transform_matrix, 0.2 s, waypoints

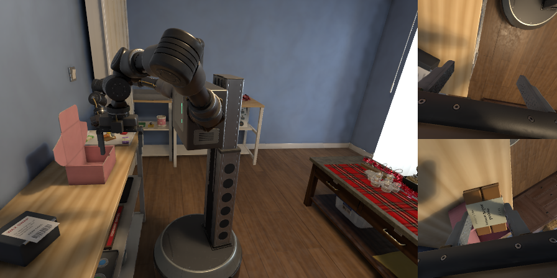R 484 -173 120, -17 56 -81, -91 23 35, 55. L 390 322 244, 0 0 -100, -98 18 0, 110. Base. Camera 353 1072 569, -32 -88 -36, -95 32 5
right matrix: -0.383 -0.908 -0.170 0.484 -0.794 0.230 0.563 -0.173 -0.472 0.351 -0.809 0.120; gripper: 0.055
left matrix: -0.175 -0.985 0.001 0.390 -0.985 0.175 0.002 0.322 -0.003 -0.001 -1.000 0.244; gripper: 0.110
base: 0.000 0.000 0.000

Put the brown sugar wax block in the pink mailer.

right matrix: -0.282 -0.954 -0.106 0.486 -0.917 0.236 0.321 -0.156 -0.281 0.188 -0.941 0.136; gripper: 0.045
left matrix: -0.175 -0.985 0.001 0.390 -0.985 0.175 0.002 0.323 -0.002 -0.001 -1.000 0.243
